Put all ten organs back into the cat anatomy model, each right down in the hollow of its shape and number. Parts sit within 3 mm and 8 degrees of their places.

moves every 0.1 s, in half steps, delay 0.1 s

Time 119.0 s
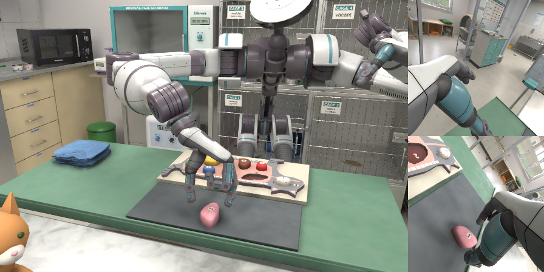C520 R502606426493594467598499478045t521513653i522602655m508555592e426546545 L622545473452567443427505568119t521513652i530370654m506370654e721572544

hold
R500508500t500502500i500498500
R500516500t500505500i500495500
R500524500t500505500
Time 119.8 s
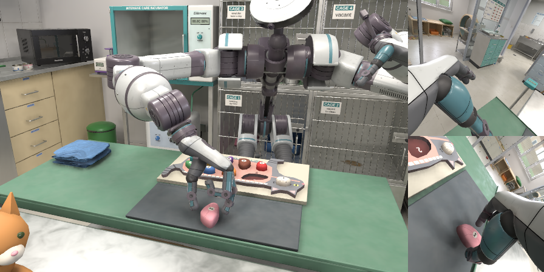C520 R502612427493594466597500478035t521520653i522595655m508555592e426548545 L622545473452567443427505568119t521513652i530370654m506370654e722572544

R500508500t500504500i500495500
Rt500504500i500495500
R500502500t500504500i500495500
Rt500504500i500495500
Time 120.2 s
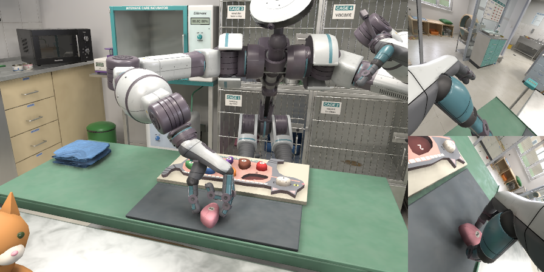C520 R502613427493594466597500478027t521524653i522589655m508555592e426549545 L622545473452567443427505568119t521513652i530370654m506370654e722572544

Rt500504500i500495500
Rt500504500i501495500
Rt500502500i500498500
Rt501505499i501495499m500500498
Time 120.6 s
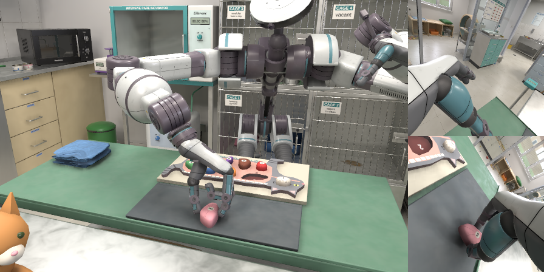C520 R502613426493594466597500478023t521527654i523586655m508555592e426549545 L622545473452567443427505568119t521513652i530370654m506370654e722572544

Rt501509498i501492498m500499496
R500498500t501509498i501491498
R500484500t501511498i501490498m500500496e500484500
R502464503500504500500m500500496
R512444516500512500500m500500496
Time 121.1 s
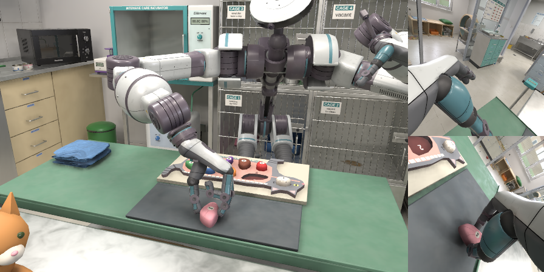C520 R502612427493594467597500478021t521528653i523585655m508554588e426548545 L622545473452567443427505568119t521513652i530370654m506370654e722572544

R524440532500524500500m500500496
R536456546500534500500
R540480555501542502500m500500496e488452521
R544494560502546499500e493464515
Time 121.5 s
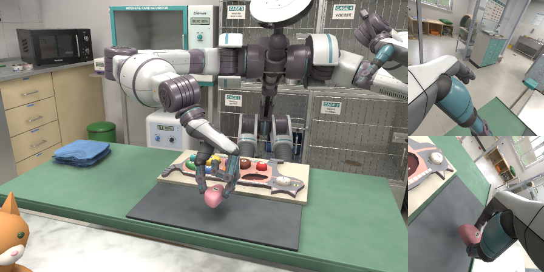C520 R505602431489594468594500466021t521528653i523585655m508554584e423540549 L622545473451567443427505568119t521513652i530370654m506370654e722572544

R546498560502546499500m500501497e493498510
R546498560500546500500e499526498
R549502563500552500500e505528489
R553498570499558498500
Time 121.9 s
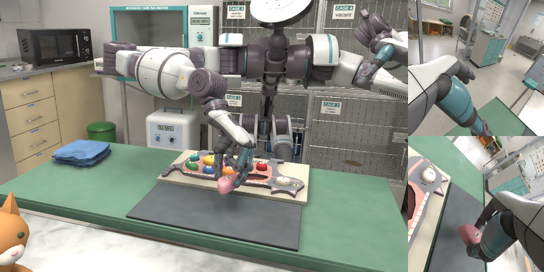C520 R515601445477594475575501434021t521528653i523585655m509555580e422538551 L622545473451567443427505568119t521513652i530370654m506370654e722572544

R560498575500562500500
R561500577500564500500
R557502572501560502500e558488433
R551504567501554502500e561488434
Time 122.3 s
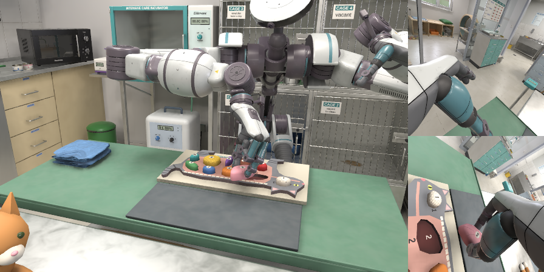C520 R526601461470594486541499409022t521528653i523585655m509555579e428540543 L622545473452567443427505568119t521513652i530370654m506370654e722572545

R540510555501546502500e561480441
R532518544501536502500e553484451
R521524529502524503500e540496463
R512526516e524510478
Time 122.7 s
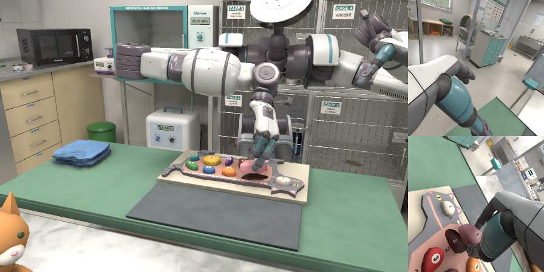C520 R535602474467594496508499400022t521528653i523585655m509555579e439537532 L622545473452567443427505568119t521513652i530370654m506370654e721572544

R505518504503504500500e509504491
Re505502496
hold
hold
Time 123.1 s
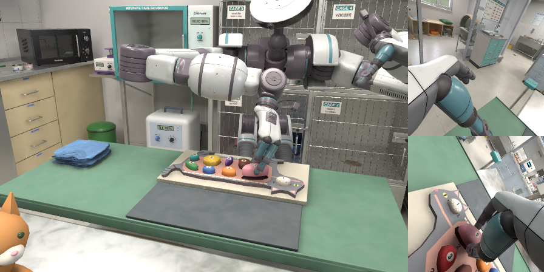C520 R536606476466594499503500400022t521528653i523585655m509555579e442538529 L622545473452567443427505568119t521513652i530370654m506370654e721572544

R500504500501502502500
R497510500
R497512500
R500510500
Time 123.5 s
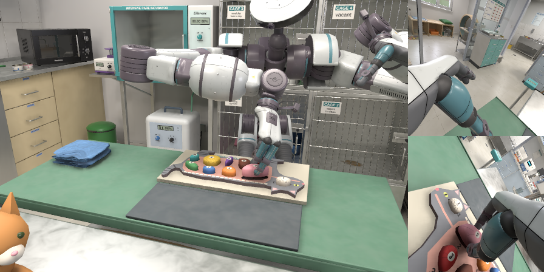C520 R536607476466594500502501400022t521528653i523585655m509555579e442539529 L622545473452567443427505568119t521513652i530370654m506370654e722572544

R500508500
R500508500
R500508500
R500510500
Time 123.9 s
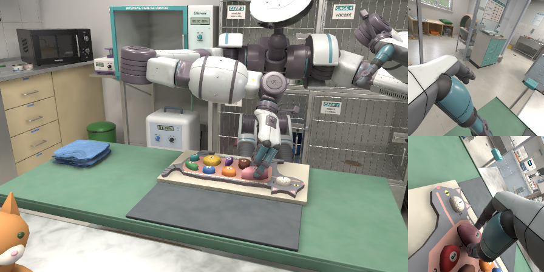C520 R536609476465594500502501400022t521528653i523585655m509555579e442540529 L622545473452567443427505568119t521513652i530370654m506370654e722572544

R500508500
R500506500
hold
hold
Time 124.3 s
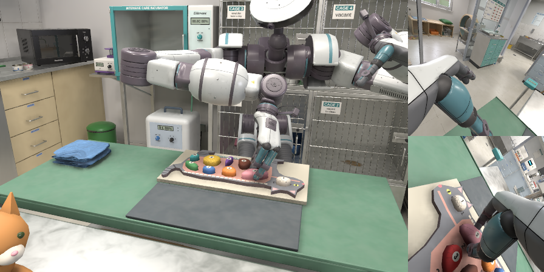C520 R536611476466594500502501400022t521528653i523585655m509555579e442541528 L622545473452567443427505568119t521513652i530370654m506370654e722572544

hold
Rt501505499i501495499
Rt500501500i500499500
R500498500t500499500i500501500
hold
Rt500499500i500501500
R500498500t500499500i500501500
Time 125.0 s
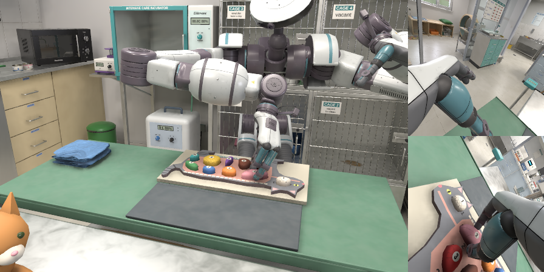C520 R536611476466594500502501400024t522526653i522586655m509555579e442541528 L622545473452567443427505568119t521513652i530370654m506370654e722572544

R500488500t500495500i499505500m500500501
R500474500t500492500i499509500m500499506
R500456500t500490500i499512500m500498509e500474503
R500440503t500489500i500512500m500499509e501464504
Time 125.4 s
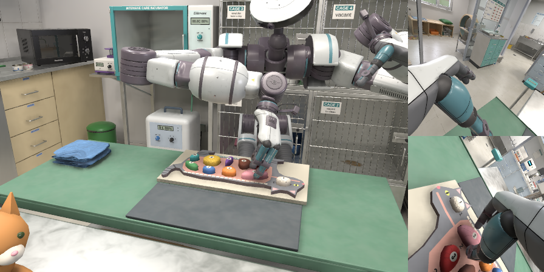C520 R536608476466594500502501400030t521522653i522591655m508555581e442540529 L622545473452567443427505568119t521513652i530370654m506370654e722572544

R495418506i500509500m500500507e494454512
R488406514t500496500e485450521
R470402530m500501503e472450536
R453408547e454456553 Le500500500
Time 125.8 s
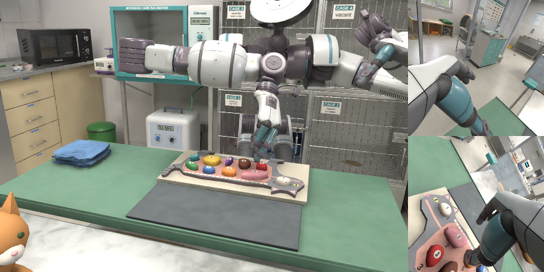C520 R535592477466594500502500400046t521512653i521604655m508554591e440531531 L622545473451567443427505568119t521513652i530370654m506370654e721572544

R438438560e444474566
R432472567e436496572
R438494560e445502567
R449502549
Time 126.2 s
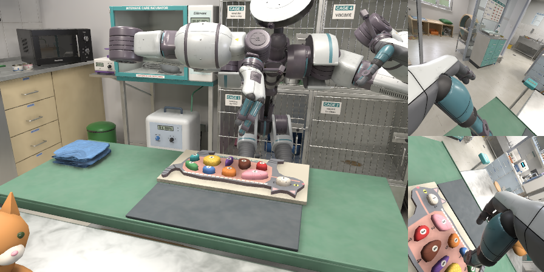C520 R523578489466594499502500400047t521512653i521604655m508555593e429526544 L622545473451567443427505568119t521513652i530370654m506370654e722572545

R466502532
R478502521
R490502510
hold
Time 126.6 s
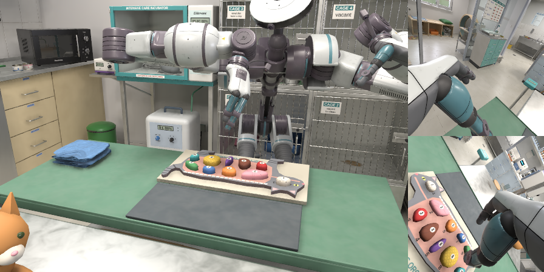C520 R515579496466594500502500400047t521512653i521604655m508555593e421527554 L622545473451567443427505568119t521513652i530370654m506370654e721572544

hold
hold
R500500500
hold
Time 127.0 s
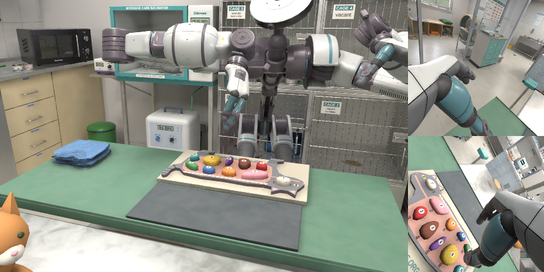C520 R515579497466594500502501400047t521512653i521604655m508555593e421527554 L622545473452567443427505568119t521513652i530370654m506370654e721572544

hold
hold
hold
hold
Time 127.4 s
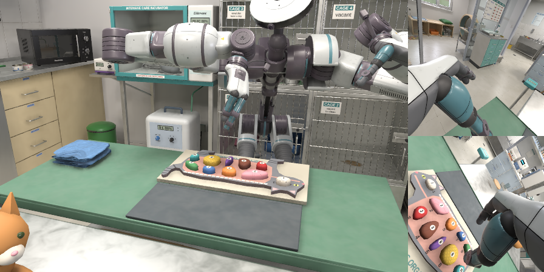C520 R515579497466594500502501400047t521512653i521604655m508555593e421527554 L622545473452567443427505568119t521513652i530370654m506370654e721572544

hold
hold
hold
hold
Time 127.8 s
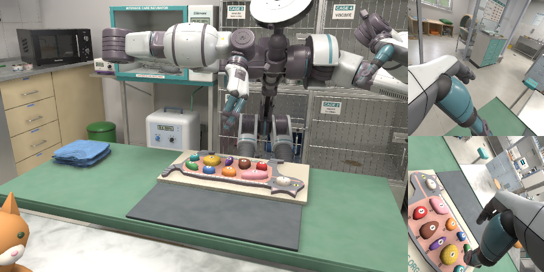C520 R515579497466594500502501400047t521512653i521604655m508555593e421527554 L622545473452567443427505568119t521513652i530370654m506370654e721572544

done
